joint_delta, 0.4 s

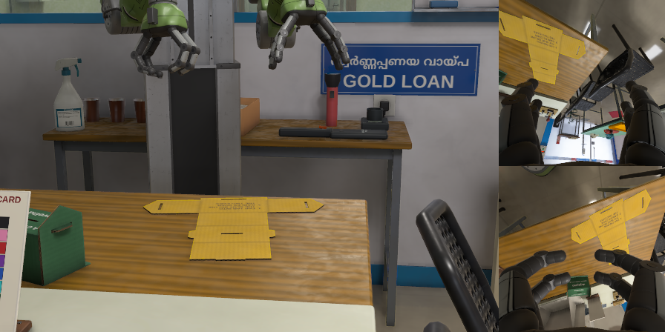R joints -17 -31 78 73 126 133 90, 481 -101 259, 28 0 -96, 54 83 16, 37, tips 18 -28 130, 18 25 130, -18 25 130, -18 -25 130. L joints -1 -16 53 95 48 -134 -32, 531 192 290, 46 1 -89, -13 99 -5, 126, tips 18 74 147, 18 -74 147, -18 -74 147, -18 74 147. Torso joints 801. Base. Camera 1976 -172 442, -96 16 -25, 16 99 -1

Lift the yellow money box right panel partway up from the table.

R478506493494517454408499t500502500i500501500m500501500r500499500 L485537440546500492109500
